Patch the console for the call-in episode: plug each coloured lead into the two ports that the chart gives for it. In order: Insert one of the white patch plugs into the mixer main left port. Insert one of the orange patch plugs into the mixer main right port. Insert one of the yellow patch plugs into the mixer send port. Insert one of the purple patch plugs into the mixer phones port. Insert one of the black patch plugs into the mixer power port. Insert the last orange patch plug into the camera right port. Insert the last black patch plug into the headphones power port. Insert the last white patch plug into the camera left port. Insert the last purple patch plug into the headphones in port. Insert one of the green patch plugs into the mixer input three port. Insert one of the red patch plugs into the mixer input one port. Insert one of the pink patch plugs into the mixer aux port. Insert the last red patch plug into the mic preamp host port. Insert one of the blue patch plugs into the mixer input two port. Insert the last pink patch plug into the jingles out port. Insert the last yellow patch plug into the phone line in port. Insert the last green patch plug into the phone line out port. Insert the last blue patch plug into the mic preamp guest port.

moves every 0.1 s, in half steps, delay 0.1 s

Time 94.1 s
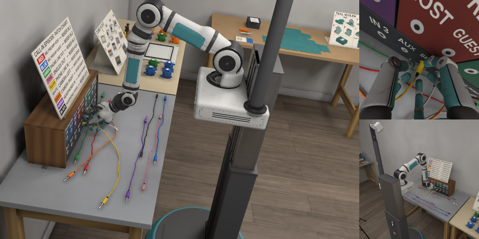C533 R432777639430571506530522593039t500473647i530490647m516522647r483523647l473492647e492632633

R504498500i497501500
hold
hold
R513488500
R523474500
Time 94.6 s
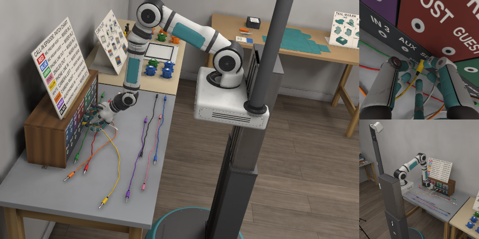C533 R433776639430571506530522593039t500473647i527491647m516522647r483523647l473492647e492631633

R534460500500504500500
R544456503500510500500
R551458506500520500500
R555466510500528500500
R552476513500534500500
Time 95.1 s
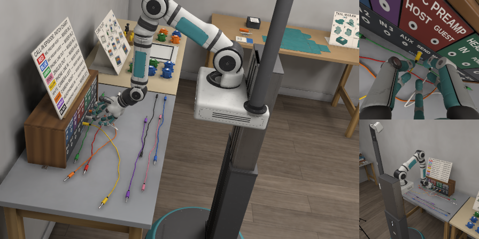C533 R444766640431571515542522588039t500473647i527491647m516522647r483523647l473492647e497620630

R549484516500538500500
R547488517500538500500
R549492516500538500500
R549494516503538501500
R549496516503538501500
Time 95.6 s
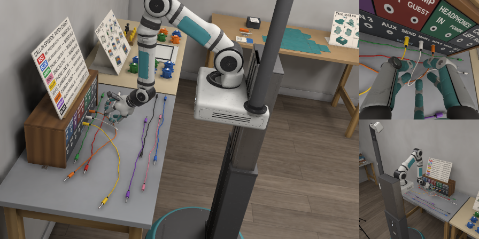C533 R457763645440571537569522569039t500473647i527491647m516522647r483523647l473492647e498617622

R549498516500540500500
R549498516500540500500
R546498515500538500500
R547500517500538500500
R547504517500538500500
